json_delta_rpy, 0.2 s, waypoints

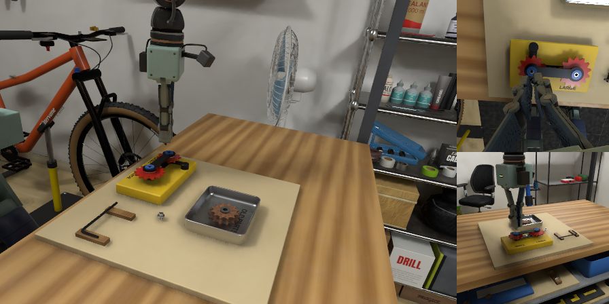R 506 171 112, 0 0 -100, 34 -94 0, 6. Base. Camera 825 -412 372, -26 88 -41, 94 33 10

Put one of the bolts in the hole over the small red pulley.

{"arm": {"position": {"x": 4.0, "y": 0.8, "z": -7.5}, "rotation": {"roll": 0.0, "pitch": 0.0, "yaw": -0.1}, "grip": 0.00}, "base": {"forward": -0.1, "left": 0.0, "turn_left": 0.0}}
